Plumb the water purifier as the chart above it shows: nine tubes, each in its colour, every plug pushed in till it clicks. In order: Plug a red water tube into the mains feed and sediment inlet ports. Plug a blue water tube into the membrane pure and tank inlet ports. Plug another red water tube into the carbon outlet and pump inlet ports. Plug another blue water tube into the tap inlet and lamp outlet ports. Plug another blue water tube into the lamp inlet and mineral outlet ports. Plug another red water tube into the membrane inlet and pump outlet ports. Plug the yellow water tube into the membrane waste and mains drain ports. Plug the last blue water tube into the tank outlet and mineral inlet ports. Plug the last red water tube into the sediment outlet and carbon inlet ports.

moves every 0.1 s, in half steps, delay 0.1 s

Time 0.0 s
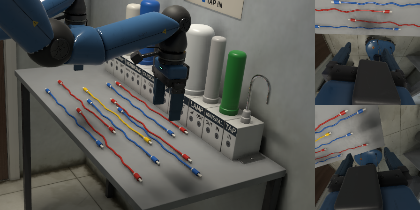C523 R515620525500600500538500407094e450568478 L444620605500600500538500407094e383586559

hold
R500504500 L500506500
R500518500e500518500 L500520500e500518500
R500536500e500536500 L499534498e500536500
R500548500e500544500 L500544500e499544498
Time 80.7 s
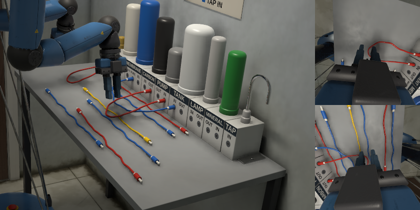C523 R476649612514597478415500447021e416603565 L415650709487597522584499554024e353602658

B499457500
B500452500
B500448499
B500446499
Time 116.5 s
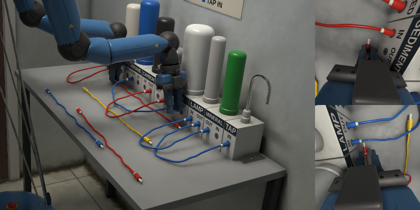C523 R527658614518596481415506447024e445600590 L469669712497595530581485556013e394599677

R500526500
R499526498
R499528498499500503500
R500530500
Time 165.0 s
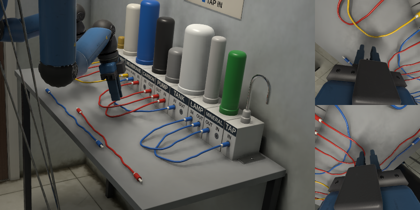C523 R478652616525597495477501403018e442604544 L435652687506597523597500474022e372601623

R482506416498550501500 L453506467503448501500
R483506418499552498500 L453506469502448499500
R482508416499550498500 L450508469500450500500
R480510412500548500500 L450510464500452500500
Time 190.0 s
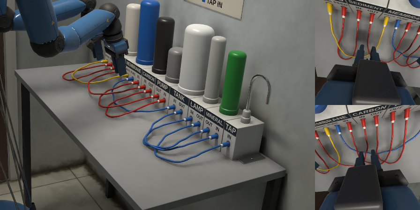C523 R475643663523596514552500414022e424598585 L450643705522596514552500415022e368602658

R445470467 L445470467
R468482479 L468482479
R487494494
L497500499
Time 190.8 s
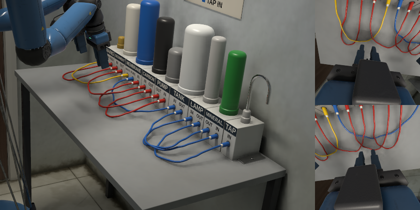C523 R462636655523596514552500414022e418601576 L437636697522597514552501415022e357604652

hold
hold
hold
hold
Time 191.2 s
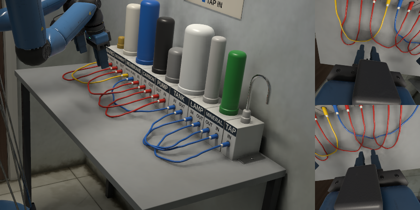C523 R462636655523596514552500414022e418601576 L437636697522597514552501415022e357604652

hold
hold
hold
hold
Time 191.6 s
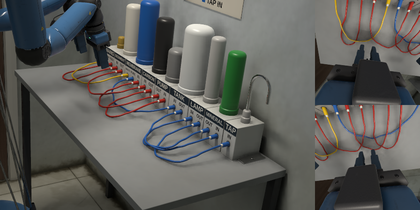C523 R462636655523596514552500414022e418601577 L437636697522597514552501415022e357604652

hold
hold
hold
hold
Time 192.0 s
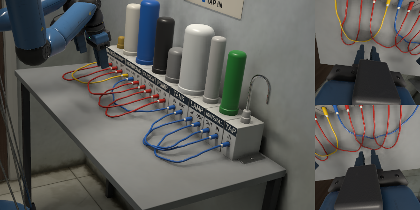C523 R462636655523596514552500414022e418601577 L437636697522597514552501415022e357604652

done
